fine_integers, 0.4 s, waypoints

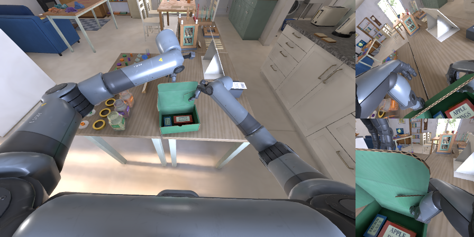R 645 -57 972, -17 56 -81, 98 14 -11, 3, tips 16 37 120, 24 55 122, 6 58 123, -14 60 122. L 655 40 1100, -8 -2 -100, -99 -12 8, 63, tips 16 -10 124, 27 -89 125, 6 -89 124, -16 -90 121. Base. Head 2 54. Camera 120 1 1483, 59 2 -81, 3 -100 0
64458,-5685,97191,-17213,-19100,-4322,296,1643,3711,12042,2426,5491,12213,560,5822,12278,-1375,6033,12157,65522,3976,109984,23012,-20343,-757,6315,1638,-970,12389,2743,-8919,12473,560,-8950,12441,-1642,-8960,12075,0,0,0,275,9436

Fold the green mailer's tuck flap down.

64511,-5583,96388,-17254,-18985,-4090,0,2347,6468,10631,2341,4127,11621,560,5192,12004,-1384,5525,11957,63094,3627,107616,21811,-19406,-2597,7493,1734,142,12252,2704,-8950,12470,560,-8978,12442,-1603,-8921,12066,4,0,1,264,9442
